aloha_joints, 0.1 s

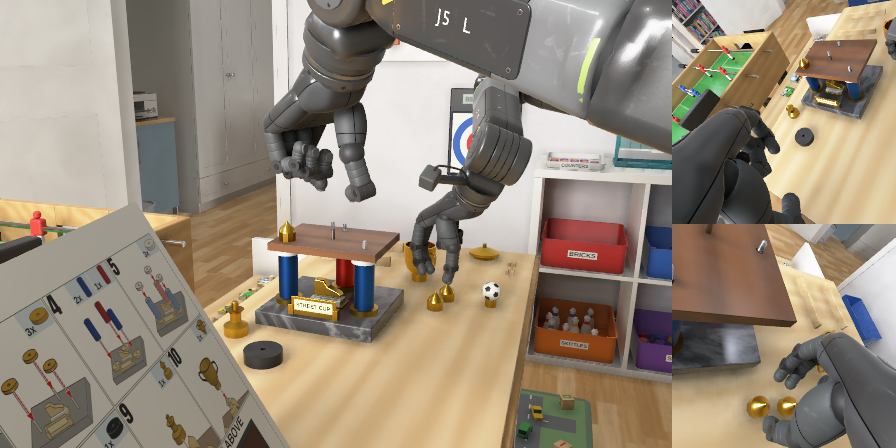R joints 117 56 -122 133 62 -99 141, 397 -301 812, -1 0 -100, 45 -90 -1, 36, tips 14 21 124, 23 72 125, 7 72 125, -10 40 66, -21 39 59. L joints 105 26 -76 76 105 -72 -7, 569 25 1000, -12 -7 -99, -49 87 0, 28, tips 16 -17 107, 16 -76 108, 6 -44 74, -10 -40 66, -21 -39 60. Torso joints 189. Base. Camera 596 604 1125, -4 -97 -25, -100 5 0
[1.834, 0.453, -1.323, 1.322, 1.824, -1.257, -0.126, 0.29, 0.016, -0.017, 0.107, 0.016, -0.076, 0.108, 0.006, -0.044, 0.074, -0.010, -0.040, 0.066, -0.021, -0.039, 0.060, 2.037, 0.973, -2.136, 2.328, 1.081, -1.731, 2.465, 0.37, 0.014, 0.021, 0.124, 0.023, 0.072, 0.125, 0.007, 0.072, 0.125, -0.010, 0.040, 0.066, -0.021, 0.039, 0.059, 0.189, 0.000, 0.000, 0.000]

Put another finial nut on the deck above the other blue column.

[1.834, 0.454, -1.323, 1.325, 1.824, -1.257, -0.125, 0.29, 0.016, -0.017, 0.107, 0.016, -0.076, 0.108, 0.006, -0.044, 0.074, -0.010, -0.040, 0.066, -0.021, -0.039, 0.060, 1.984, 0.962, -2.154, 2.316, 1.029, -1.709, 2.494, 0.38, 0.014, 0.021, 0.124, 0.023, 0.072, 0.125, 0.007, 0.072, 0.125, -0.010, 0.041, 0.065, -0.021, 0.039, 0.059, 0.189, 0.000, 0.000, 0.000]
